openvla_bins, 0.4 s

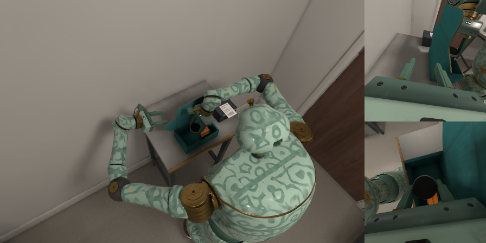R 69 33 1103, -32 64 70, -52 -73 44, 55. L -101 -20 1096, 82 -16 55, 46 76 -46, 50. Base. Camera 1076, 3 -53 -85

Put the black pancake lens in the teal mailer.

127 146 161 128 128 128 114 128 128 129 128 128 128 116 128 128 128
